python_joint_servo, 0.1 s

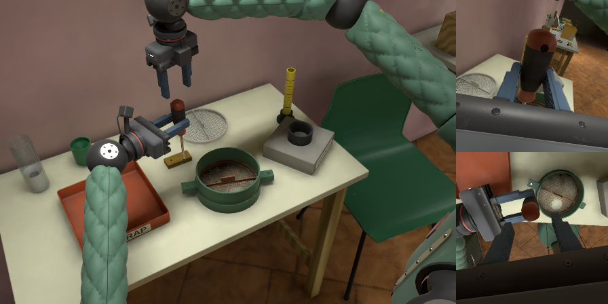R joints 112 18 -85 84 109 -103 78, 774 67 373, 0 0 -100, -14 -99 0, 55. L joints 67 44 -54 100 146 -55 -62, 775 70 275, -15 -99 -5, -99 15 0, 33. Torso joints 516. Camera 190 665 940, 43 -59 -68, -81 -59 -1
right.servo_j([1.946, 0.316, -1.479, 1.473, 1.903, -1.800, 1.353])
right.gripper.move(0.055)
left.servo_j([1.161, 0.771, -0.941, 1.750, 2.544, -0.957, -1.074])
left.gripper.move(0.033)
torso.move(0.516)

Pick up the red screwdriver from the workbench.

right.servo_j([1.941, 0.317, -1.481, 1.477, 1.898, -1.795, 1.355])
left.servo_j([1.162, 0.771, -0.942, 1.749, 2.543, -0.958, -1.074])
left.gripper.move(0.031)
